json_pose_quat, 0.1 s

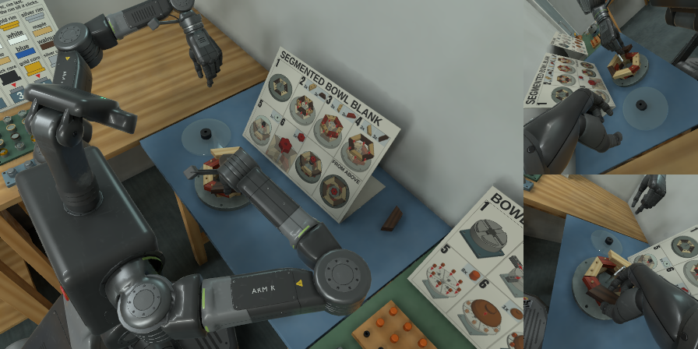R 350 26 83, -8 6 -100, 50 86 1, 10, tips 17 30 124, 16 66 125, 6 45 63, -10 43 56, -22 42 51. L 487 343 163, 0 1 -100, 1 100 1, 22, tips 15 -21 124, 15 -73 125, 6 -44 74, -10 -40 66, -21 -39 59. Base. Camera 59 -530 931, 36 50 -79, 80 -59 -1
{"right": {"position": [0.350, 0.026, 0.083], "rotation": [0.046, -0.261, -0.964, -0.016], "gripper": 0.010, "thumb": [0.017, 0.030, 0.124], "index": [0.016, 0.066, 0.125], "middle": [0.006, 0.045, 0.063], "ring": [-0.010, 0.043, 0.056], "little": [-0.022, 0.042, 0.051]}, "left": {"position": [0.487, 0.343, 0.163], "rotation": [0.001, -0.004, -1.000, -0.004], "gripper": 0.022, "thumb": [0.015, -0.021, 0.124], "index": [0.015, -0.073, 0.125], "middle": [0.006, -0.044, 0.074], "ring": [-0.010, -0.040, 0.066], "little": [-0.021, -0.039, 0.059]}, "base": [0.000, 0.000, 0.000]}

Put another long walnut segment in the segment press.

{"right": {"position": [0.351, 0.028, 0.080], "gripper": 0.000, "thumb": [0.018, 0.045, 0.119], "index": [0.017, 0.052, 0.121], "middle": [0.006, 0.045, 0.062], "ring": [-0.011, 0.043, 0.056]}, "left": {"position": [0.486, 0.343, 0.163], "gripper": 0.021, "thumb": [0.015, -0.022, 0.125], "index": [0.015, -0.072, 0.125]}}
